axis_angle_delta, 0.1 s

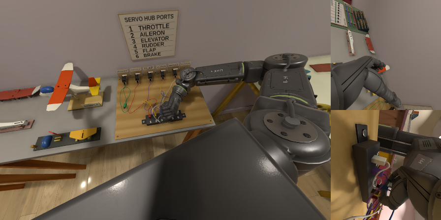R 327 -104 54, 20 85 -50, -96 26 6, 3, tips 15 27 91, 15 48 92, 5 38 53, -9 37 47, -18 35 43. L 461 211 361, 68 -69 -25, -56 -71 43, 81, tips 13 10 103, 18 -89 104, 3 -89 105, -11 -90 102, -24 -88 86. Base. Head -26 60. Camera 112 -29 490, 44 -21 -87, -43 -90 0

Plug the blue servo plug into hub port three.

right position: -0.8 0.2 0.2; rotation: -0.97 -0.26 0.00 0.7; gripper: 0.0; thumb: 0.1 0.7 -0.3; index: 0.1 -0.7 -0.4; middle: 0.0 0.0 0.0; ring: 0.0 0.0 0.0; little: 0.0 0.0 0.0
left position: 0.0 0.0 0.0
base: 0.0 0.0 0.0
head: 0.1 -0.2
